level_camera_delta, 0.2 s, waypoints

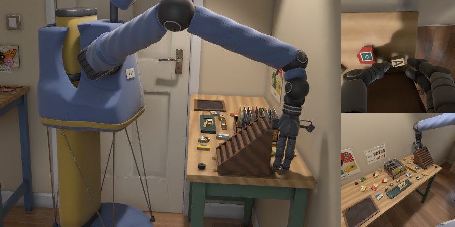R 390 559 1347, -13 99 -6, -15 -8 -99, 39, tips 0 -31 176, 15 30 178, -15 30 178. Base. Camera 1414, 1 28 96, 100 -3 0

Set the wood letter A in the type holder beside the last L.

R500502501500500500499t500501500i500500500m500500500 B500500500
